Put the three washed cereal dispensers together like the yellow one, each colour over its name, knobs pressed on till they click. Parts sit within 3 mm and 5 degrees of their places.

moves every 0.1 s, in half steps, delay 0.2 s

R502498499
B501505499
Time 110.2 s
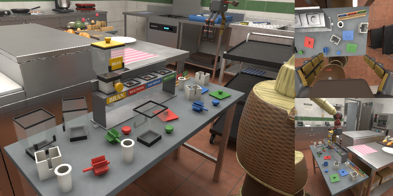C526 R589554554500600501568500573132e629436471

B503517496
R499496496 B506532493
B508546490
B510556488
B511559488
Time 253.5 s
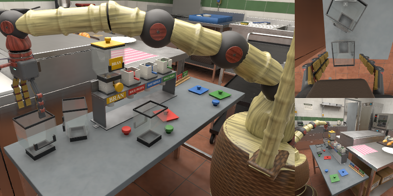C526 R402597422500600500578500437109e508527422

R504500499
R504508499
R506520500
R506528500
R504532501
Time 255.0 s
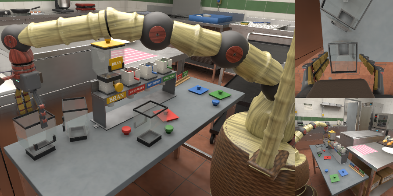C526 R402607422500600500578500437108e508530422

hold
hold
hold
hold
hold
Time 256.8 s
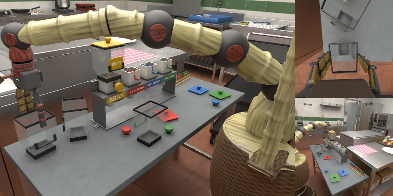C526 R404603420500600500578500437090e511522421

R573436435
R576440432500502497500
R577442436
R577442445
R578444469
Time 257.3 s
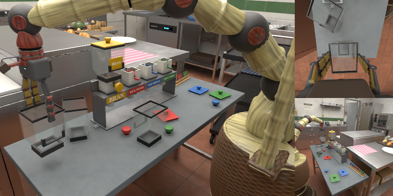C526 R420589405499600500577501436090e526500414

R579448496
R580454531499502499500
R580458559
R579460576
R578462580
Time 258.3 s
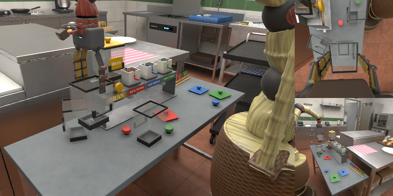C526 R459570423499600500576501435090e563472423

R579464585
R579462582
R578462583
R578462583
R579462585500502500500
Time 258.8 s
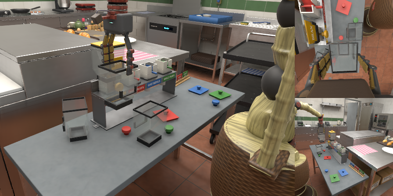C526 R479562444499600500575501434090e581465428

R579462585
R579462585
R576464585
R569464583501502499500
R547470583
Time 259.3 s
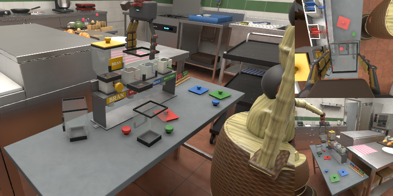C526 R498554464498600499575501434090e596461429

R517476584
R476484584
R446490583
R426496582501502499500
R422496578
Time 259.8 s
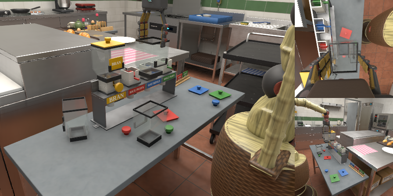C526 R502548485499600499574500433090e590462436

R427496571
R440494561
R457496545
R474494528
R489494511
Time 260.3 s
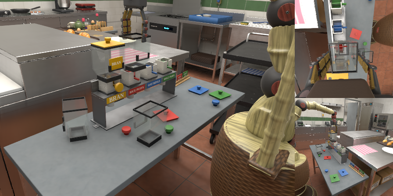C526 R484549503500600499574499432090e572470448

hold
hold
hold
hold
hold
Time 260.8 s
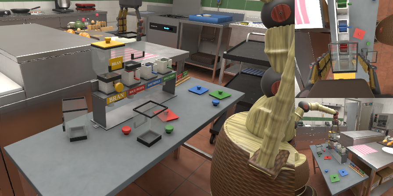C526 R481548505500600500574500432090e570470449

R503496500
R500496500
hold
hold
hold
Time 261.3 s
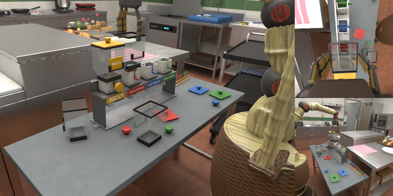C526 R481548505500600500574500432090e569471449

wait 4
R506496500501502501500
R510498499501502504500
R516500499501500507500
R520502497501500507500
R521504499501502507500
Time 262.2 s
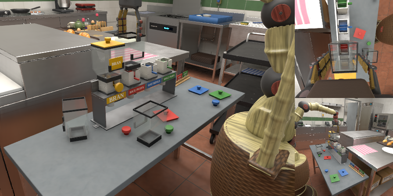C526 R481549505498600501573502432090e572470448

R516504499501502507500
R508504500501500504500
R503504500
R497502500
R496502499499500499500
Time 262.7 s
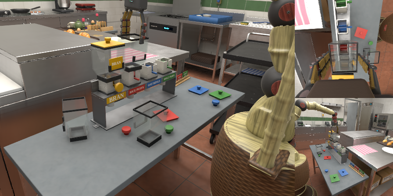C526 R485551505493600502572506431090e576468446

R496500499500500497500
R496502501500500494500
R496504501500500494500
R496508501500500494500
R496508501500500494500
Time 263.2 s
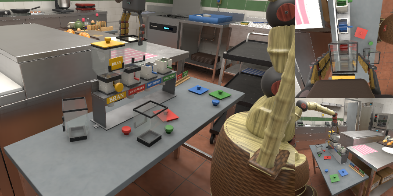C526 R483553505496600502573504431090e572470448

R497506500500500494500
R499504499
R500500500
R503498500500500500500
R503498500
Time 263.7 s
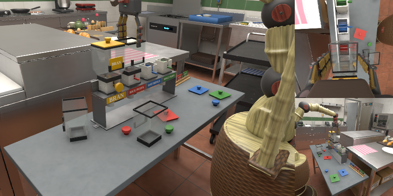C526 R481555505501600501573500431090e569471449

hold
hold
R503498500500500500510
hold
hold
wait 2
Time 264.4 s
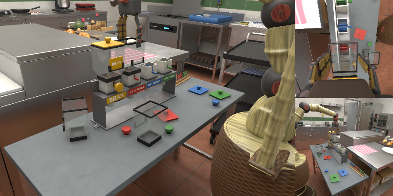C526 R481555505501600501573500431092e568472450

hold
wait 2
R503492500
R503484500
R500470497
R497458491
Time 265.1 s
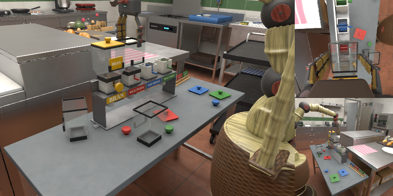C526 R481555505501600501573500431100e569471449

R486444480
R475434468
R461428457
R451426447500498500508
R444432440500496500500
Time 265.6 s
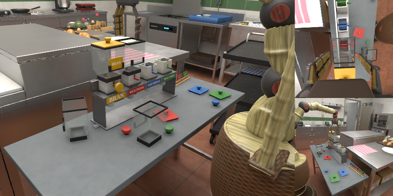C526 R477543500501600501573500431100e567471448

R440440433500492500500
R436458428499484499500
R433472425497478500500
R431488422499472501500
R431500422499466501500
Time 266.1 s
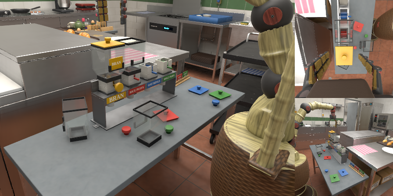C526 R461529484502600502578500437108e555475444

R439520428499464501500
R447540440499466501500
R460564455499466501500
R472582466499466501500
R478598471499466501500
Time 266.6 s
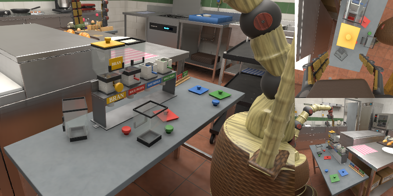C526 R445534466501600502593499462108e544482439

R481602474497466503500
R481604474499466501500
R481604477499466501500
R481604474499464501500
R481604474499466501500
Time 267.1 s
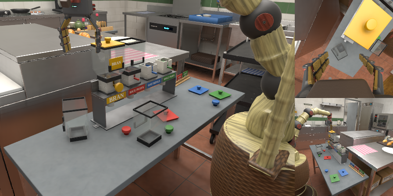C526 R438559459501600501600499492108e540486437

R481602474500466503500
R481602477500466503500
R483592477499468501500
R486578480499474501500
R490554487500482503500
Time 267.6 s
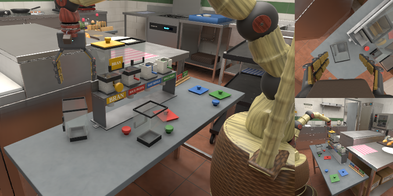C526 R432586453500600501598499522108e532495436

R496534493500488503500
R499512496
hold
hold
hold
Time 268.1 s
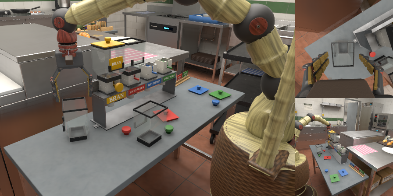C526 R429597451500600500594500534108e530498435

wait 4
R504500499
R503504497
R503512497
R501518496500502500500
R503526497
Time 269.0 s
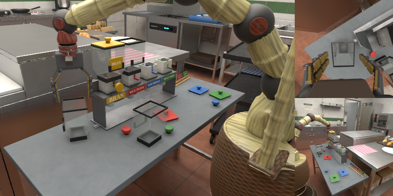C526 R429599450499600500594500534108e529499435

R503528497
R504526499
R504522499
R503514500
R503508500
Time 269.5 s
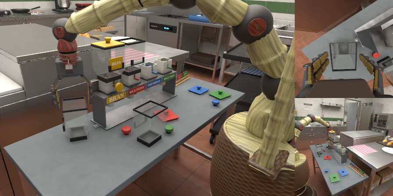C526 R429606450500600500594500533108e528501435

hold
hold
R503496500500500500478
hold
hold
hold
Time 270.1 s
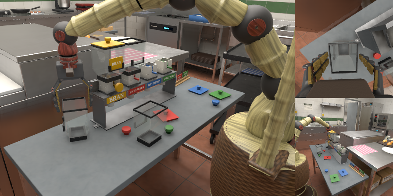C526 R429607450500600500594500533108e527502435

hold
hold
hold
hold
hold
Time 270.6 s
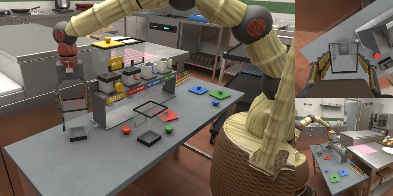C526 R429607450500600500594500533090e527502435

hold
R504488499
R507476496500498500500
R513454490500494500500
R520436483500488500500
R532414472500480500500
R542402465500474500500
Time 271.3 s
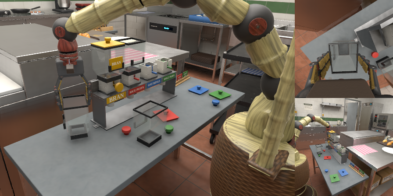C526 R431601448500600500593500537090e530498434

R547396460500472500500
R550396457499470499500
R549396456499468499500
R549396456499468499500
R550396457499468499500
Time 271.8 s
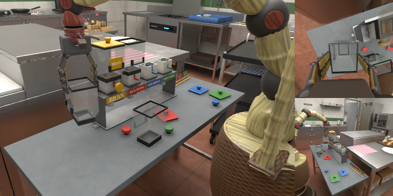C526 R442577438500600500581500559090e544483429

R552394456499468499500
R552396458500468500500
R552400461500468500500
R555414480499468499500
R561428502499468499500
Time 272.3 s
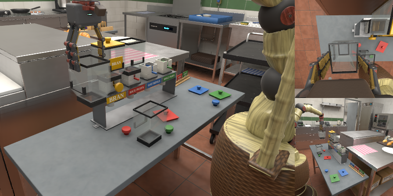C526 R454552427499600501561500579090e559472424

R570454532499468499500
R577472559500468500500
R582488576499470499500
R583492583501470499500
R583494586501468499500
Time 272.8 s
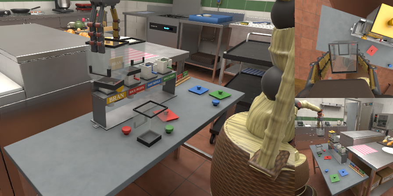C526 R471542436499600499537501593090e576465426

R582496588501468499500
R582496588501468499500
R583496589501468499500
R585494588501468499500
R585496588501470499500
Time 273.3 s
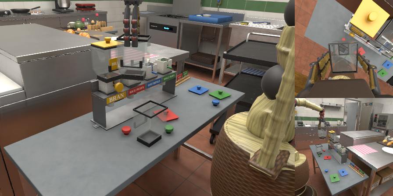C526 R492542458499600500510500600090e592461429

R583496589501470499500
R583496589501468499500
R583496589501468499500
R582496588501468499500
R581496589501470499500
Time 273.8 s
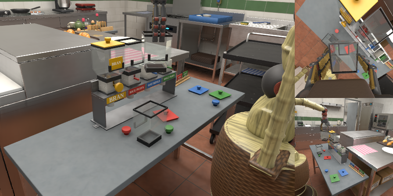C526 R512542480499600499482500598090e602460428

R575496589501470499500
R551500587501468499500
R521504585501468499500
R480508586501468499500
R449512585501468501500
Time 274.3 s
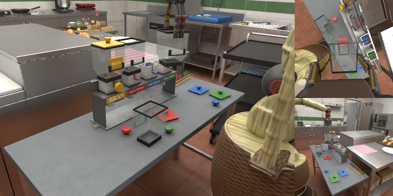C526 R526542501500600499455501589090e602460432

R426516582501468501500
R418516579501470501500
R424514571501472501500
R434512561503476503500
R454508545503482503500
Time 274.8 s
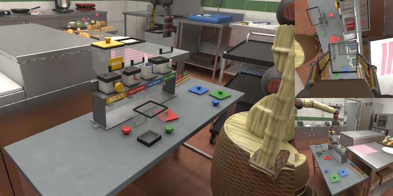C526 R510547521501600499433501574090e584466450

R471502528501488501500
R487498513
R496496504
R501496501
hold
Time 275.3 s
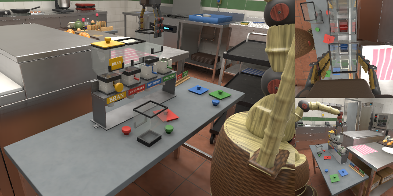C526 R502548528500600500426500568090e578470456

hold
hold
hold
hold
hold
R506498500500500503500
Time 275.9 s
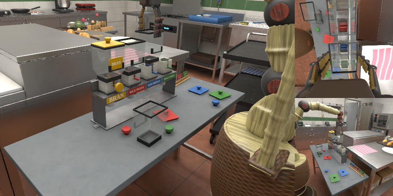C526 R502548528500600500426500568090e577470456

R510500499500500506500
R516502499501500510500
R520504497503500511500
R518506496501500510500
R514508497500500508500
R508506500500500506500
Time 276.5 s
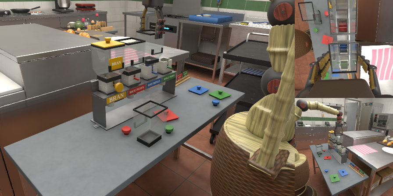C526 R505550528494600501427495568090e583468453

R503506500
R499502499
R496502499
R496502499500500497500
R496502501500500494500
